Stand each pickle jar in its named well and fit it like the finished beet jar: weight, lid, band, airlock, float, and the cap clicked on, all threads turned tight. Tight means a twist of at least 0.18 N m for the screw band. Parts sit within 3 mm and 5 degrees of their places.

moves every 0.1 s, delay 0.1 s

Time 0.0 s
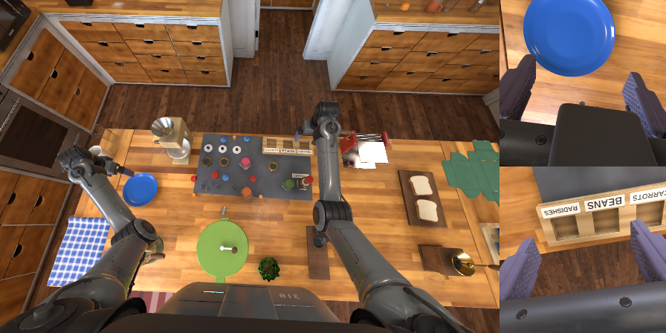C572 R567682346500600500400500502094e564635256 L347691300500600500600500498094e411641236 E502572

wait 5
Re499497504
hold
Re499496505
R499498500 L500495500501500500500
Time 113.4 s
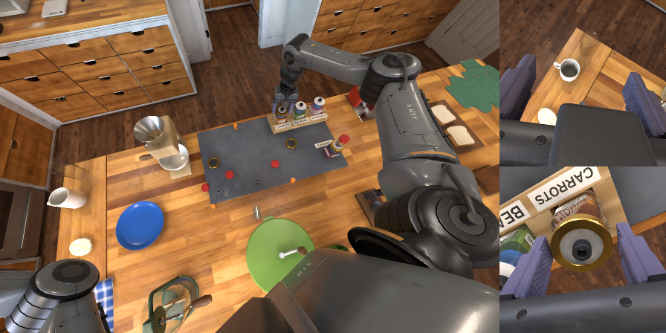C569 R536669387500600500400500491067e580576334 L321570263455571555577500564094e405598221 E461569

R500500500500452500500
R500501500500452500500
R500500500500452500500
R500499500500451500500e498491501
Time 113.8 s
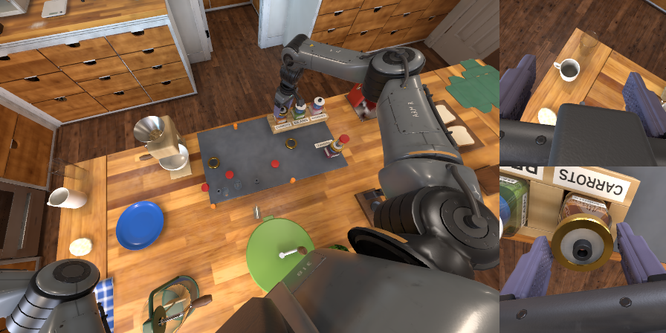C569 R537669387500600500432500427067e579574334 L321570263455571555577500564094e405598221 E461569

R500500500500451500500
R500500501500452500500
R500500500500452500500
R500499500500451500500
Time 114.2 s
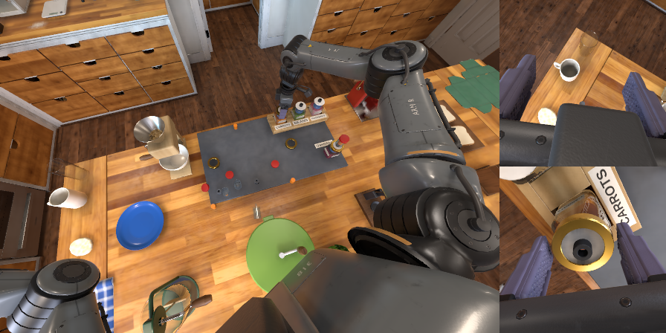C569 R536669387500600500500500400067e579571334 L321570263455571555577500564094e405598221 E461569

R500500500500451500500e497491502
R500500500500452500500
R500500500500453500500
R500500500500456500500
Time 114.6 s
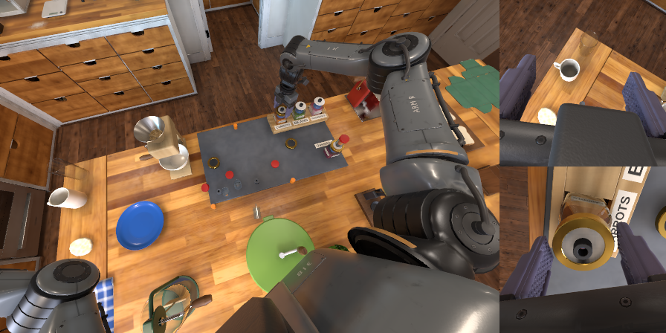C569 R537669387500600500568500427067e577567335 L321570263455570555577500564094e405598221 E461569

R500500500500464500500
R500500500500475500500
R500500500500486500485
R500500500500494500500
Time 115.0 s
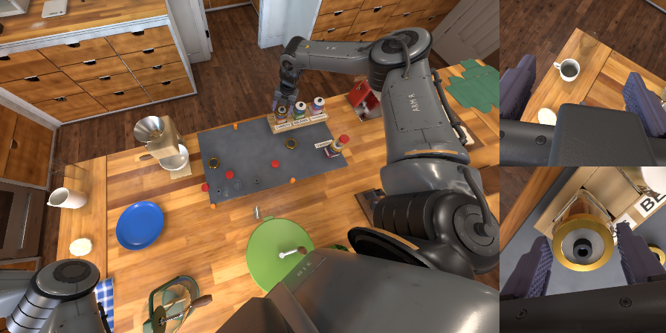C569 R536669387500600500594500467067e577565335 L321570263455571555577500564094e405598221 E461569

hold
hold
hold
hold
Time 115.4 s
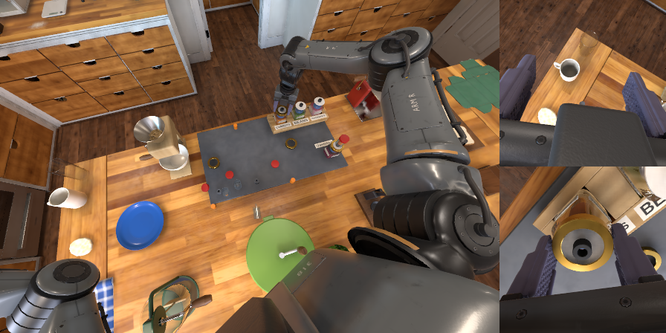C569 R537669387500600500595500470058e576565335 L321570263455571555577500564094e405598221 E461569

hold
R500500500500500500494
R500500500500504500500
R500500500500510500500
R500500500500520500500
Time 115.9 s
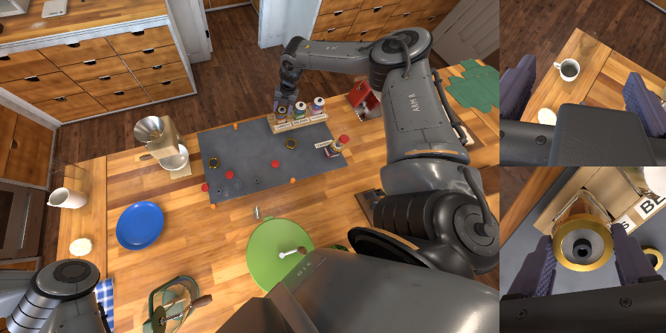C569 R537669387500600500594500466058e577565335 L321570263455571555577500564094e405598221 E461569

R500500500500531500500
R500500500500539500500
R500500500500544500500
R499500500500546500500
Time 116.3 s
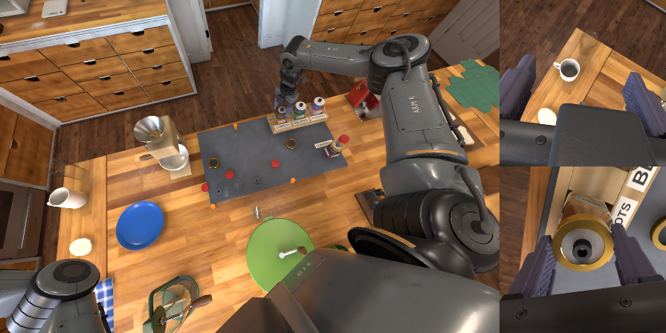C569 R537669387500600500565500424058e578568335 L321570263455571555577500564094e405598221 E461569

R499500500500547500500
R499500500500547500500
R500500500500547500500
R500500500500547500500
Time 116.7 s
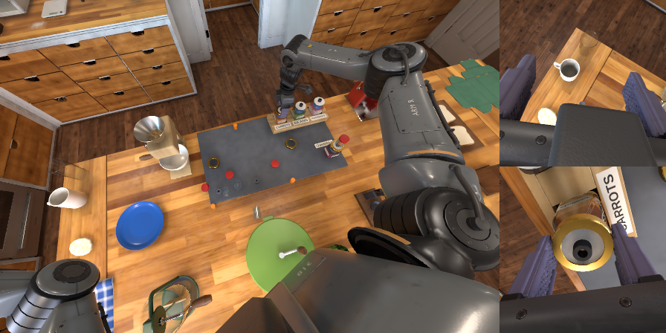C569 R537669387501600500499500400058e579572334 L321570263455571555577500564094e405598221 E461569

R500501500500547500500e501505499
R500501500500547500500
R500500501500547500500
R500500500501547500500
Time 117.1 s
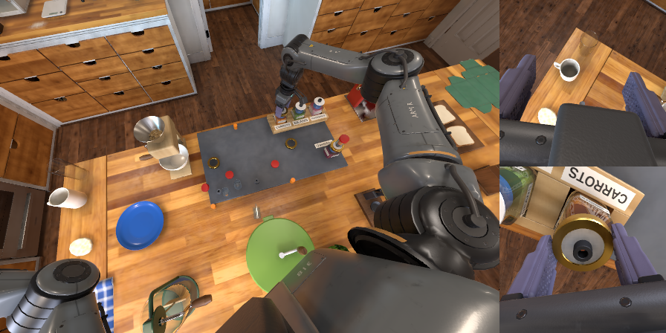C569 R537669387500600499426500433058e579575334 L321570263455571555577500564094e405598221 E461569

R500500500501547500500
R500501500500545501500e501503501
R499501500500543501500
R499500500500537500504
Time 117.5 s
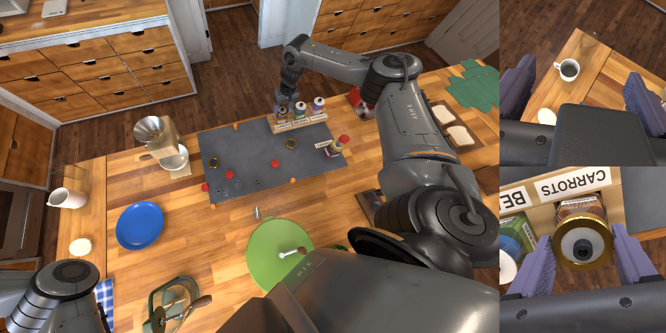C569 R537669387500600500401500486058e580576334 L321570263455570555577500564094e405598221 E461569

R499500500500525500500
R499500500500516500500
R499500500500509500500
R499500500500505500500
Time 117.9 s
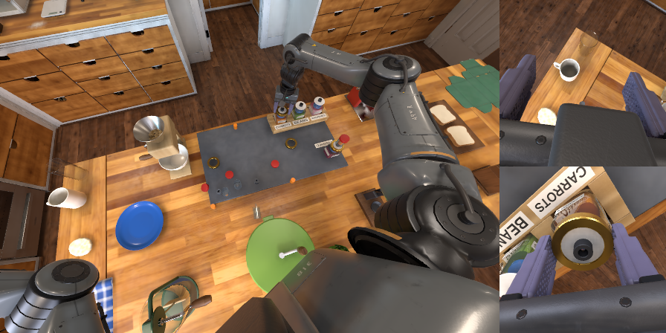C569 R537669387500600500402500519059e580577334 L321569263455571555577500564094e405598221 E461569

R499500500500504500500
R499500500500503500500
hold
hold
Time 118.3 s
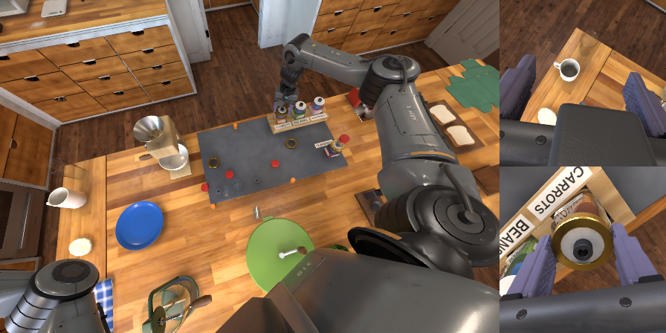C569 R537669387500600500403500523058e580578334 L321569263455571555577500564094e405598221 E461569

R499500500500498500500
R499500500500495500500
R500499500500494501500
R500499499500494501510
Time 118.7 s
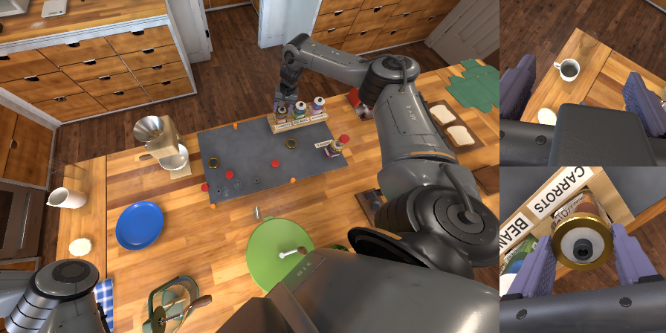C569 R537669387500600500402500519058e580578334 L321569263455571555577500564094e405598221 E461569

hold
hold
hold
R501498500
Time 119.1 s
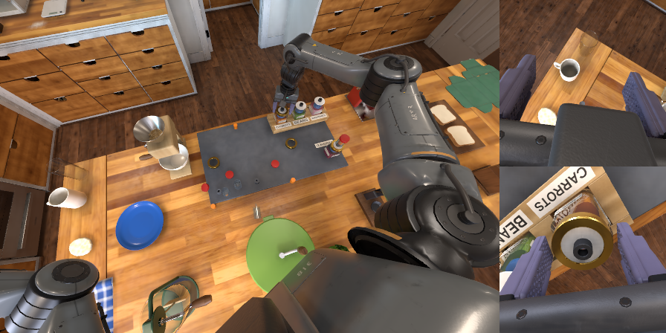C569 R537668387500600500401500515068e581577333 L321569263455571555577500564094e405598221 E461569

R501492500
R500485500500499500506e501489502
R497481499500496500500e501482501
R494481496500491500500e500482502
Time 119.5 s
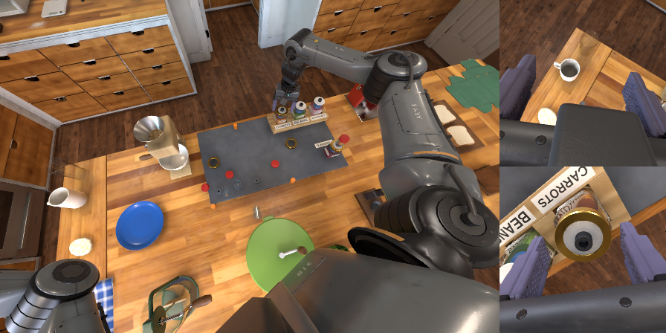C569 R537664387500600500401500513074e582575334 L321569263455570555577500564094e405598221 E461569

R485486489500477499500e496480501
R475493482500462500500e492480502
R469498478499454500500e488486503
R467502476499450500500
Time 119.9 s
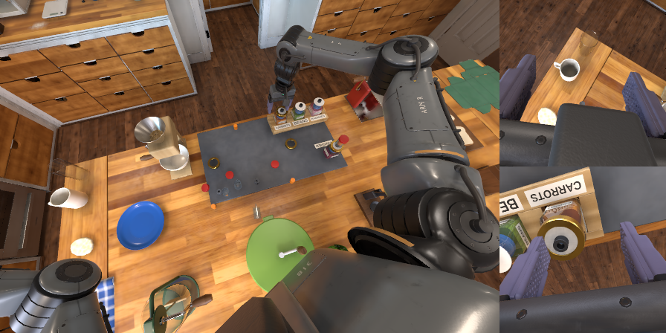C569 R528660381500600500405500470074e580568334 L321571263455570555577500564094e406599221 E461569

R467504475500449500500 L500501500
R466504476500449500500
R466506476500449500500e478495502
R467507476500449500500e475495501
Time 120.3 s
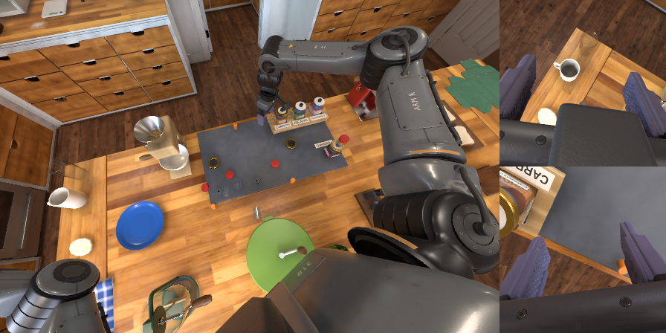C569 R513661370500600500454500411074e573565335 L321570263455571555577500564094e405598221 E461569

R467507477500449500500
R467507476500449500500
R466506476500448500500
R466507476500448500500
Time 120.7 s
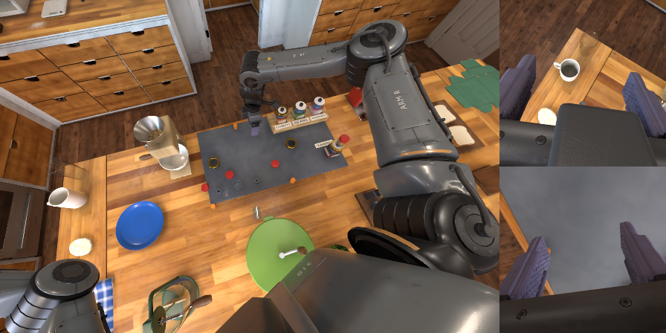C569 R498664360500600500531500405074e562563336 L321570263455571555577500564094e405598221 E461569

R466507476500449500500
R467507476499449500500
R467507476499449500500e466493493
R466507476500449501500
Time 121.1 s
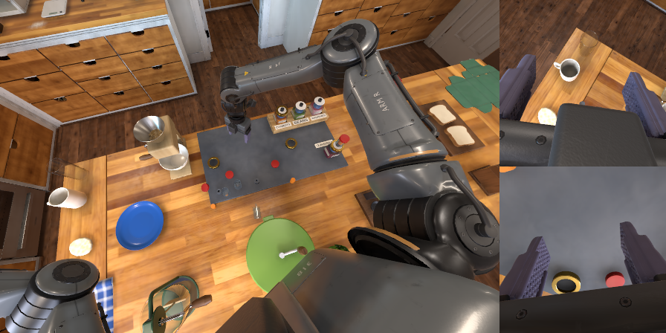C569 R483667349500600500590499456074e548562334 L321570263455571555577500564094e405598221 E461569

R466507476500448501500e469500491
R467508476500448500500e467504489
R467509476500449500500e468507488
R466511476500449500500e467508486
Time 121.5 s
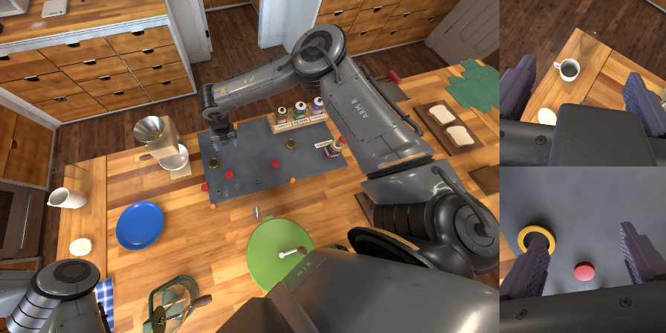C569 R466671337500600500590500543074e529562328 L321570263455570555577500564094e405598221 E461569

R468514477500451500500e467509484
R470515479500455501500e472513484
R480516485500468500500e480516488
R489513492500482500500e487511492
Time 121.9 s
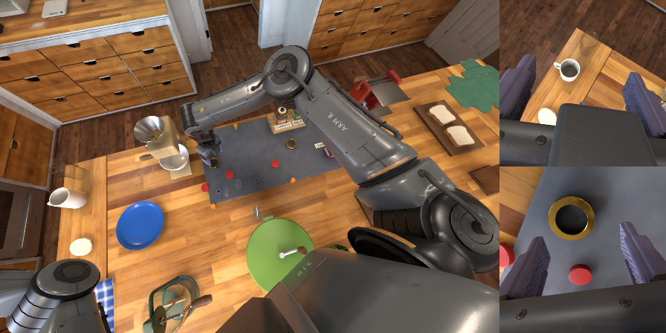C569 R455677328500600500549500587074e518566323 L321570263455571555577500564094e405598221 E461569

R496507497500492500500e494506497
R499502500
hold
hold
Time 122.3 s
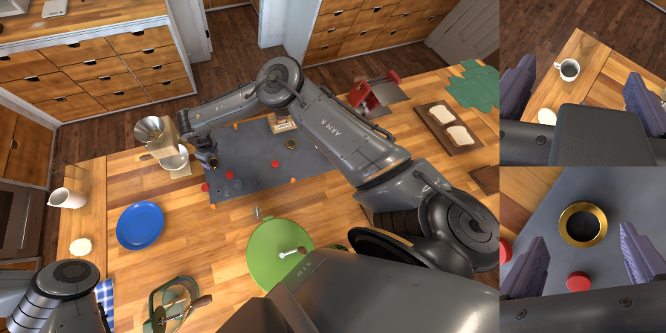C569 R453680327500600500539500592074e515569320 L321570263455571555577500564094e405598221 E461569

hold
hold
R500505500
R500511499
R500518499
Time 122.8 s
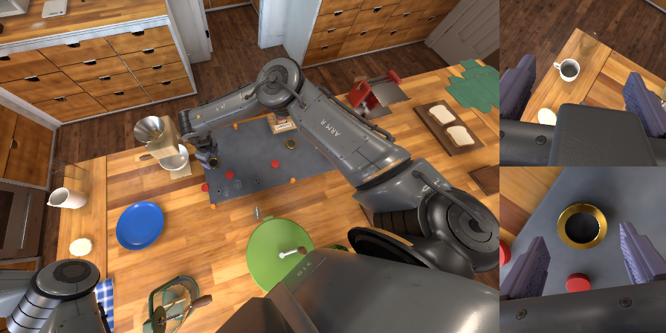C569 R453682327500600500539500592074e515570320 L321570263455570555577500564094e405598221 E461569

R500522500
R500520500
R500514500
R500507500
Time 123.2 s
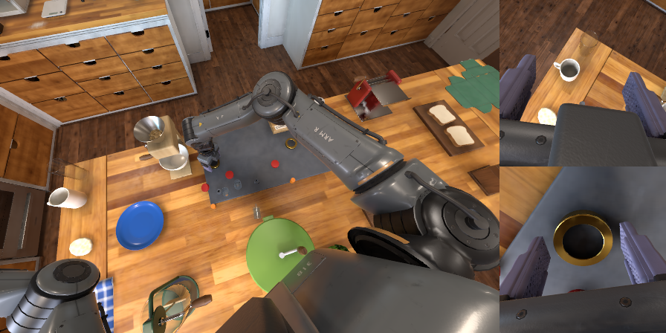C569 R453690327501600500539500592074e513576318 L321570263455571555577500564094e405598221 E461569

hold
hold
R500500500500500500479
hold
hold
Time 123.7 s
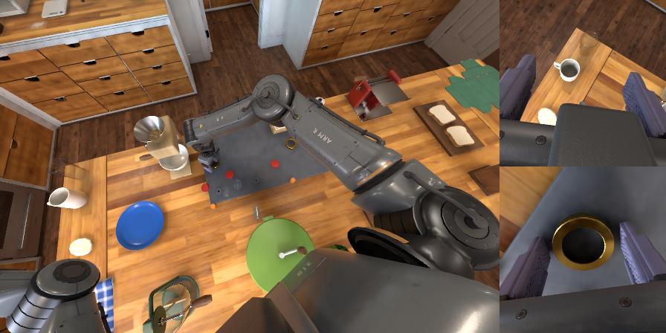C569 R453691327500600500539500592074e513577318 L321570263455571555577500564094e405598221 E461569

hold
hold
hold
R500498500500500500494
R501492500
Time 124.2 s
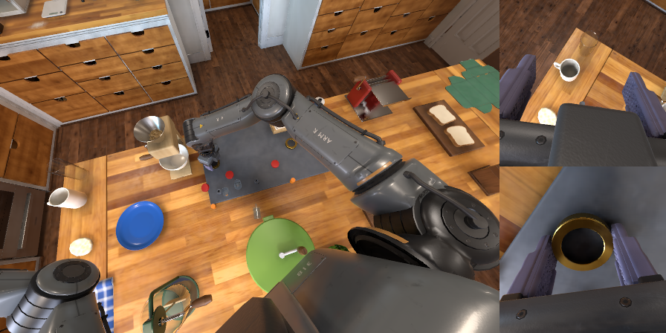C569 R453691327500600500539500592058e513577318 L321570263455571555577500564094e405598221 E461569

R504485503500499500500
R514477510500496500500
R526472517500494500500
R536474523500492500500
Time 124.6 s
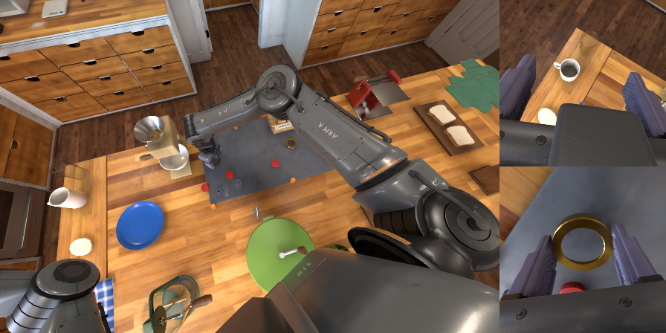C569 R456685329500600500537500593057e516572321 L321570263455571555577500564094e405598221 E461569

R541479525500490500500
R543483526499489500500e543488518
R543486527499489500500e545494516
R544488528500489500500e545495513
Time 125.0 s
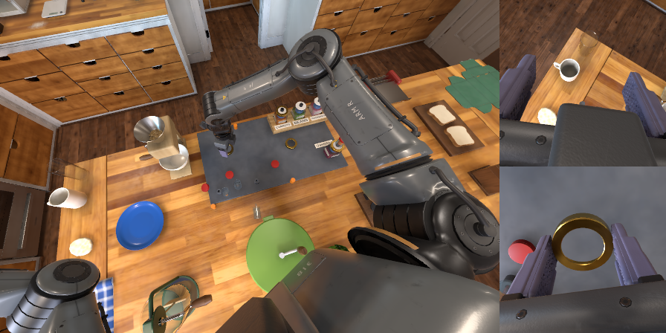C569 R473675340500600500523500597057e534563330 L321570263455570555577500564094e405598221 E461569

R544489527500489499500e543496510
R544489527500490499500e542496507
R544489528500490500500e541497504
R544489528500489500500e540497502
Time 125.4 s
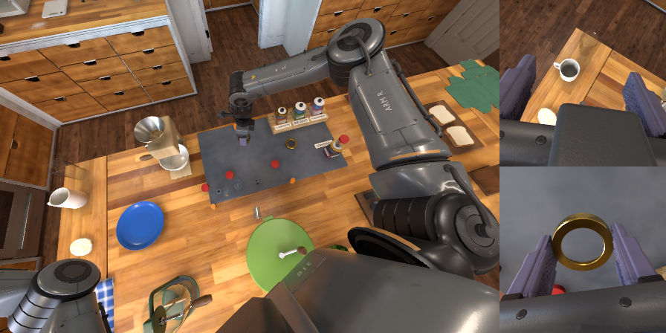C569 R493670352500600500506500600057e554561335 L321570263455570555577500564094e406598221 E461569

R545490527500489500500e538499500
R544489528500489500500e537499498
R545489528500489499500e532499497
R544489528500489499500e530499496
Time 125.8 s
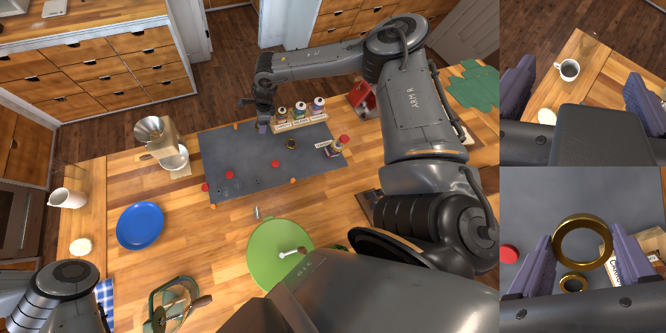C569 R513664364499600500489500599057e571560335 L321570263455570555577500564094e405598221 E461569

R543489528500489500500e528500495
R544490527500489500500e523499495
R545489528500489500500e520497495
R544490529500489500500
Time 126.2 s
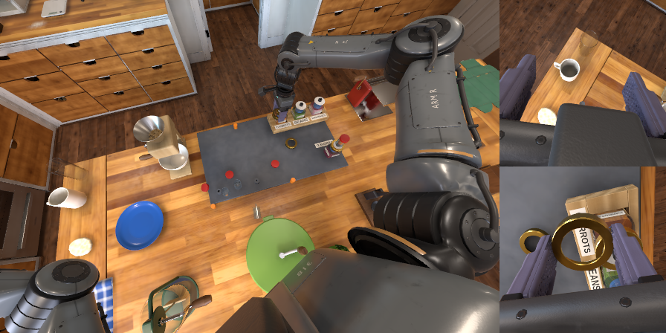C569 R535658378500600500471500596057e586559332 L321569263455571555577500564094e405597221 E461569

R545493528500489499500
R542496527501490499500
R538500525501491500500
R528505517500493500500
